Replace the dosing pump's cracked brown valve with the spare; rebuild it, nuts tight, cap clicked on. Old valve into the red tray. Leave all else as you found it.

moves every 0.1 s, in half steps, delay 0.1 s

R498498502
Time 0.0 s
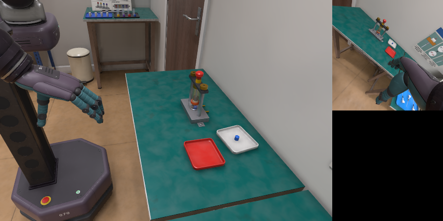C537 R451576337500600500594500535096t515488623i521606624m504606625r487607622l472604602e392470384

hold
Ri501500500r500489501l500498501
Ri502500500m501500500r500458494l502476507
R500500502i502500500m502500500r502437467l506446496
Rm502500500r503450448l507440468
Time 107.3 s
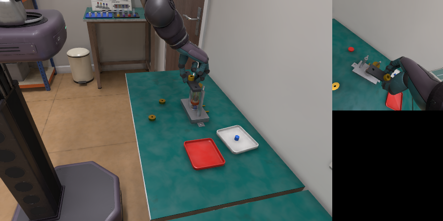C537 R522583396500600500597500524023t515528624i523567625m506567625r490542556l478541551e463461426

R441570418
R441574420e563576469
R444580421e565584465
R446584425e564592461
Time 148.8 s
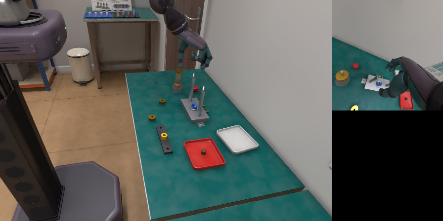C537 R526577423501600507600499496061t515509625i524585626m506585625r490540566l479539560e454449417

R469492533518534498500t500503500i500499500m500497500r500500499l500500499
R467494534518532496500t500502500m500499500r500500501
R467496534518532496500m500498500r499500500
R467498532517532494500t500498500i500501500m500501500r500500501
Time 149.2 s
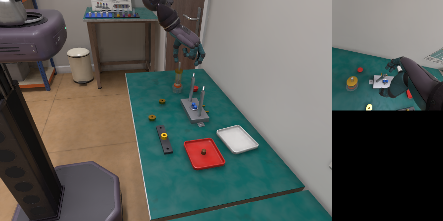C537 R522576428503599515598500480058t515510625i524584626m506582626r490540566l479539559e451448423

R467500532517534494500t500503500i500499500m500499500r500500499
R467504532517532494500t500508499i500497499m500497499r500500497l500501498
R467508532517532492500m500496499l501500497
R467512532517532492500t500497500i500501500m500502500r500500501l500500501
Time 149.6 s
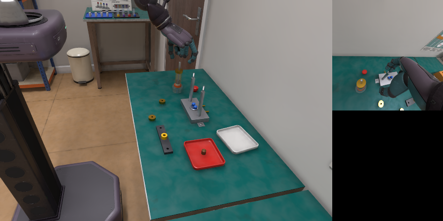C537 R516576435511596524592500461051t515515624i524582625m506580625r490540564l479539558e445449432

R467518532517532492500t500494500i500502500l500500502
R469520531517532490500l500500502
R471524529515534488500
R473528527515534488500
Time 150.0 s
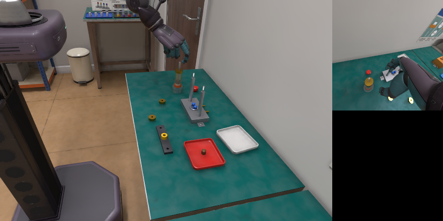C537 R512579440520593531584500446057t515511624i524583625m506583625r490540566l478539559e443452440

R472532525515534488500
R474536521515532488500
R476538519515532488500
R480540516513532487500
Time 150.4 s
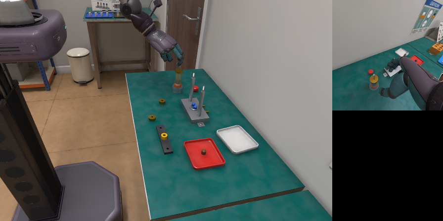C537 R509584445532589533573500431058t515510624i524583625m506583625r490540566l479539559e442457448

R482542516513532487500
R483544514510532485500
R483544512510532485500
R485546510510534485500
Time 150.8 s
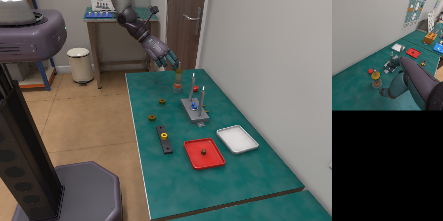C537 R507590447544584532560500420058t515510624i524583625m506583625r490540566l479539559e442466456

R487546507510534485500
R489548507510534483500
R488548505508532483500
R490548505508532483500
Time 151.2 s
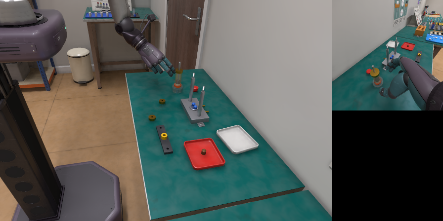C537 R505597449555579528546500411058t515510624i524583625m506583625r490540566l479539559e443473461

R492548505506532483500
R494548503506532483500
R494546503504530483500
R494534501503522488500
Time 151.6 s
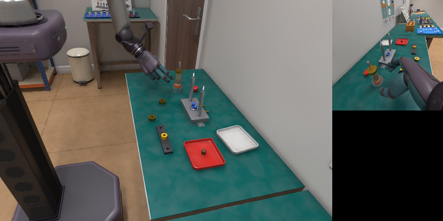C537 R505605450567571520528500404058t515510624i524583625m506583625r490540566l479539559e444486467

hold
R496508498502506496500
hold
hold
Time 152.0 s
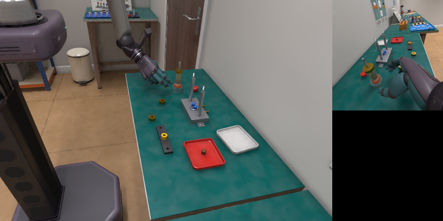C537 R504608450572568515521500402058t515510624i524583625m506583625r490540566l479539559e445490468

hold
R508506499
R518516500
R532528501
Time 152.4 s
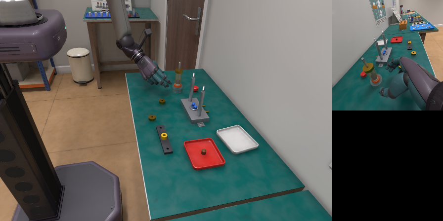C537 R505609450572568515520500402058t515510624i524583625m506583625r490540566l479539559e445490468

R541536504
R543538504
R541538506t500506500i500494500m500495500
R535532504
